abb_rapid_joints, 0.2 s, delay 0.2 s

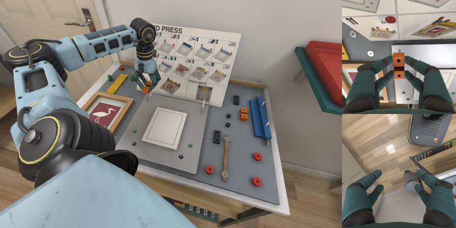R joints 138 90 -127 133 98 -98 -54, 336 -324 153, 0 0 -100, -13 99 0, 70, tips 19 -43 131, 19 43 131, -19 43 131, -19 -43 131. L joints 111 92 -111 98 -91 93 -55, 388 507 100, -5 1 -100, 47 -88 -3, 16, tips 19 16 129, 19 -17 130, -19 -16 131, -19 17 130. Torso joints 634. Base. Head 47 50. Camera 105 57 530, 44 47 -77, 73 -68 0
T_ROB_R: MoveAbsJ [137.6,90.4,-126.6,133.0,97.6,-98.2,-54.1], vmax, fine, tool0;
T_ROB_R: g_MoveTo 70.1;
T_ROB_R: Set_thumb [18.6,-43.0,131.3];
T_ROB_R: Set_index [18.6,43.3,131.0];
T_ROB_R: Set_middle [-18.6,43.3,131.0];
T_ROB_R: Set_ring [-18.6,-43.3,131.0];
T_ROB_L: MoveAbsJ [111.0,91.6,-110.9,98.0,-91.0,92.8,-55.4], vmax, fine, tool0;
T_ROB_L: g_MoveTo 16.4;
T_ROB_L: Set_thumb [18.8,15.7,128.9];
T_ROB_L: Set_index [18.6,-16.9,130.0];
T_ROB_L: Set_middle [-18.6,-15.6,130.5];
T_ROB_L: Set_ring [-18.6,17.1,130.3];
Set_torso [634.1];
Set_base [0.0,0.0,0.0];
Set_head [46.9,49.9];

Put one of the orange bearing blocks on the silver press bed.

T_ROB_R: g_MoveTo 69.9;
T_ROB_R: Set_thumb [18.6,-43.2,131.3];
T_ROB_R: Set_index [18.6,42.9,130.7];
T_ROB_R: Set_middle [-18.6,42.9,130.7];
T_ROB_R: Set_ring [-18.6,-42.8,130.7];
T_ROB_L: MoveAbsJ [110.0,91.5,-111.6,97.8,-90.7,91.4,-55.1], vmax, fine, tool0;
T_ROB_L: g_MoveTo 1.5;
T_ROB_L: Set_thumb [18.7,-16.2,109.0];
T_ROB_L: Set_index [18.6,30.0,90.9];
T_ROB_L: Set_middle [-18.6,31.4,89.6];
T_ROB_L: Set_ring [-18.6,-29.9,91.3];
Set_base [-0.1,-0.1,0.0];
